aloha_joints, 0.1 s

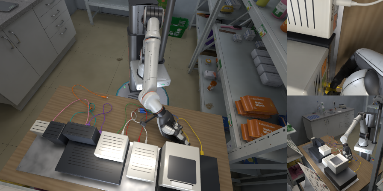R joints 16 12 112 55 52 68, 728 17 108, 79 61 -2, -5 4 -100, 0, tips 21 54 176, 23 80 178, 9 64 89, -14 61 79, -31 59 72. Torso joints 343. Base. Camera 866 -269 810, -54 18 -82, 23 97 5
[0.272, 0.217, 1.950, 0.952, 0.907, 1.181, 0.00, 0.021, 0.054, 0.176, 0.023, 0.080, 0.178, 0.009, 0.064, 0.089, -0.014, 0.061, 0.079, -0.031, 0.059, 0.072, 0.343, 0.000, 0.000, 0.000]

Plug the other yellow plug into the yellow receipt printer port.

[0.274, 0.234, 1.920, 0.924, 0.925, 1.204, 0.00, 0.026, 0.078, 0.167, 0.028, 0.053, 0.167, 0.009, 0.064, 0.090, -0.014, 0.062, 0.079, -0.031, 0.059, 0.072, 0.343, 0.000, 0.000, 0.000]
